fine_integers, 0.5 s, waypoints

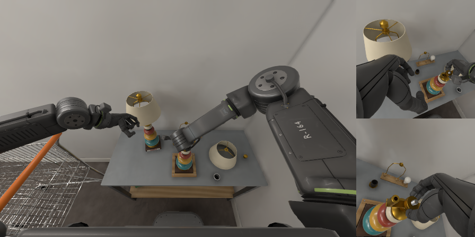R 453 -39 314, 0 0 -100, 91 -41 0, 25, tips 11 20 104, 21 58 105, 6 58 105, -8 33 54, -18 33 48. L 411 163 472, -25 -64 -72, -95 3 31, 23, tips 13 -15 91, 14 -64 91, 5 -37 63, -8 -33 55, -18 -33 50. Base. Head 0 48. Camera 133 3 854, 67 0 -74, 0 -100 0
45291,-3880,31378,-26336,-17082,-21,2539,1078,1993,10423,2066,5752,10548,567,5832,10532,-807,3334,5363,-1781,3327,4829,41127,16321,47194,17742,-16275,3449,2328,1328,-1452,9072,1369,-6406,9131,498,-3673,6294,-811,-3339,5510,-1752,-3252,4976,0,0,0,9,8362

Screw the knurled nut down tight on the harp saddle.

45284,-3996,31400,-15989,-27022,-53,2525,1187,2122,10408,2019,5652,10548,570,5741,10536,-809,3338,5479,-1796,3325,4944,41115,16219,47200,17743,-16277,3451,2386,1323,-1459,9079,1367,-6406,9127,498,-3673,6284,-814,-3347,5515,-1762,-3288,4948,0,18,0,11,8360
